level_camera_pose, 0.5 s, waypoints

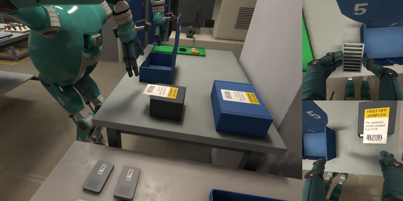R -42 246 653, 28 95 12, -16 17 -97, 126, tips 0 -75 146, 12 74 147, -12 74 147. L 62 270 1031, 13 99 -3, -32 1 -95, 45, tips 0 31 146, 12 -31 147, -12 -31 147. Base. Camera 1246, 2 54 84, 100 -3 0
R490561413528595512484517403126t500500500i500500500m500500500 L516567508513599497468501405045t500500500i500500500m500500500 B500500500

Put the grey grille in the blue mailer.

R490562413t500499500 L510569468519598496478500403032t500490498i500510498m500507498
